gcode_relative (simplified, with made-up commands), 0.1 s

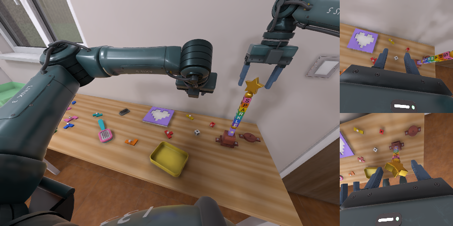R 571 -162 332, 0 0 -100, -1 -100 0, 78. L 518 38 298, 73 -1 -68, 0 -100 2, 45. Base. Head 16 38. Camera 113 24 497, 76 22 -61, 28 -96 0

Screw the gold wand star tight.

T1 G91 G1 X0.7 Y0.2 Z0.3 A0.1 B0.0 C11.3 S37.6
